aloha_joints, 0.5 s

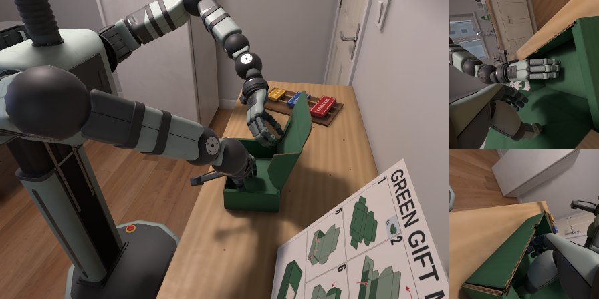R joints 116 25 37 92 3 -27 -107, 532 -67 894, 24 6 -97, -12 99 3, 65, tips 9 1 104, 17 78 105, 3 78 105, -11 79 102. L joints 118 27 48 94 -1 -12 -134, 591 1 999, 72 -26 -64, 35 94 0, 44, tips 12 -12 104, 18 -68 105, 3 -68 105, -11 -68 102. Torso joints 704. Base. Camera 611 -583 1399, -19 78 -60, 98 22 -4
[2.053, 0.476, 0.843, 1.647, -0.017, -0.207, -2.346, 0.54, 0.012, -0.012, 0.104, 0.018, -0.068, 0.105, 0.003, -0.068, 0.105, -0.011, -0.068, 0.102, 2.030, 0.434, 0.643, 1.600, 0.053, -0.471, -1.875, 0.80, 0.009, 0.001, 0.104, 0.017, 0.078, 0.105, 0.003, 0.078, 0.105, -0.011, 0.079, 0.102, 0.704, 0.000, 0.000, 0.000]

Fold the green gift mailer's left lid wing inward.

[2.093, 0.553, 0.859, 1.809, 0.025, -0.127, -2.363, 0.59, 0.013, -0.009, 0.104, 0.018, -0.068, 0.105, 0.003, -0.068, 0.105, -0.011, -0.068, 0.102, 2.001, 0.430, 0.636, 1.584, 0.049, -0.468, -1.882, 0.80, 0.013, 0.001, 0.104, 0.018, 0.077, 0.105, 0.003, 0.078, 0.105, -0.011, 0.078, 0.102, 0.704, 0.000, 0.000, 0.000]
